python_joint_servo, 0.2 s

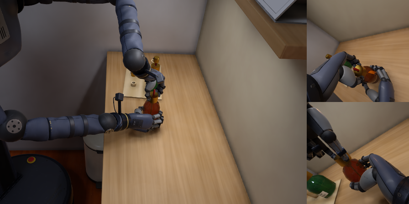R joints 43 -7 -70 47 -123 0 -120, 592 244 60, -1 94 -34, 100 1 0, 59, tips 16 10 124, 21 82 125, 4 84 125, -12 84 121, -28 80 110. L joints 92 32 -111 89 62 -93 129, 592 241 147, 0 0 -100, -38 -93 0, 32, tips 15 -23 124, 24 -70 126, 6 -70 125, -10 -43 56, -22 -42 51. Torso joints 795. Base. Camera 843 -598 865, -21 73 -65, 92 37 11
right.servo_j([0.753, -0.115, -1.223, 0.813, -2.138, 0.005, -2.097])
right.gripper.move(0.059)
right.move_thumb(0.016, 0.010, 0.124)
right.move_index(0.021, 0.082, 0.125)
right.move_middle(0.004, 0.084, 0.125)
right.move_ring(-0.012, 0.084, 0.121)
right.move_little(-0.028, 0.080, 0.110)
left.servo_j([1.604, 0.552, -1.938, 1.548, 1.089, -1.616, 2.247])
left.gripper.move(0.032)
left.move_thumb(0.015, -0.023, 0.124)
left.move_index(0.024, -0.070, 0.126)
left.move_middle(0.006, -0.070, 0.125)
left.move_ring(-0.010, -0.043, 0.056)
left.move_little(-0.022, -0.042, 0.051)
torso.move(0.795)
base.move(0.000, 0.000, 0.000)

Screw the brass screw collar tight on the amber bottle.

right.servo_j([0.757, -0.115, -1.235, 0.808, -2.132, -0.003, -2.092])
right.gripper.move(0.044)
right.move_thumb(0.017, 0.049, 0.115)
right.move_index(0.020, 0.062, 0.122)
right.move_middle(0.005, 0.071, 0.122)
right.move_ring(-0.012, 0.079, 0.121)
right.move_little(-0.028, 0.079, 0.110)
left.servo_j([1.655, 0.694, -2.009, 1.735, 0.916, -1.342, 1.912])
left.gripper.move(0.017)
left.move_thumb(0.017, -0.042, 0.119)
left.move_index(0.023, -0.059, 0.124)
left.move_middle(0.006, -0.063, 0.123)
left.move_ring(-0.010, -0.044, 0.056)
left.move_little(-0.021, -0.041, 0.051)
torso.move(0.797)
